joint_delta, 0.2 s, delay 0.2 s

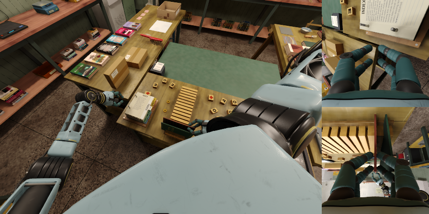R joints -33 103 -59 130 89 39 -132, 197 -295 131, 54 45 -71, -63 78 1, 6, tips 18 -12 131, 19 11 131, -19 12 131, -19 -12 131. L joints 41 10 -43 62 -125 59 160, 596 1 149, 27 -54 -80, -63 53 -57, 11, tips 19 13 131, 19 -14 131, -19 -14 131, -19 14 131. Torso joints 916. Base. Head -30 60. Camera 110 -37 739, 43 -25 -87, -50 -87 0

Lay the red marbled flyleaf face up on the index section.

R500497499501506502493494t500506498i500493498m500490498r500510498 L500500500500500500501501t500500500i500500500m500500500r500500500 B500500500
